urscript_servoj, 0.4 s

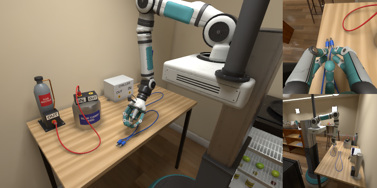R joints -9 68 122 96 44 -42, 336 220 82, -14 68 -72, 60 -52 -61, 22, tips 0 -20 147, 20 -6 146, 10 13 146, 12 -17 93, -15 -5 147. Torso joints 924. Base. Camera -162 668 606, 61 -65 -45, -71 -70 5
servoj([-0.1531, 1.1822, 2.1216, 1.6827, 0.7738, -0.7390])
rq_move(219)
set_thumb([0.000, -0.020, 0.147])
set_index([0.020, -0.006, 0.146])
set_middle([0.010, 0.013, 0.146])
set_ring([0.012, -0.017, 0.093])
set_little([-0.015, -0.005, 0.147])
set_torso([0.924])
set_base([0.000, 0.000, 0.0000])

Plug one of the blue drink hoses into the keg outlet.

servoj([-0.1447, 1.2267, 2.0779, 1.6470, 0.7858, -0.8632])
set_ring([0.012, -0.017, 0.094])
set_little([-0.016, -0.005, 0.146])
set_base([0.000, 0.000, 0.0002])
